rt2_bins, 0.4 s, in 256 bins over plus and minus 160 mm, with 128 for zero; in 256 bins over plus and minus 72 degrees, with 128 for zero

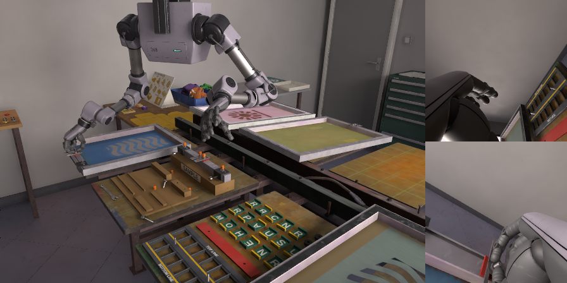R 328 -387 38, 1 1 -100, 77 -64 0, 0, tips 11 36 108, 22 55 110, 5 45 63, -12 43 56, -28 40 51. L 427 413 282, 42 53 -74, -90 36 -26, 96, tips 15 12 123, 26 -105 124, 5 -106 125, -16 -106 122, -40 -102 103. Base. Camera 1361 842 668, -84 -40 -36, -43 90 0

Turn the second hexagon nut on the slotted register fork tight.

0 128 128 128 128 128 128 240 128 124 128 129 133 128 128 128 128 128 128 129 128 128 128 128 128 128 128 128 128 0 128 128 128 128 128 128 128 128 128 128 128 128 128 128 128 128 128 128
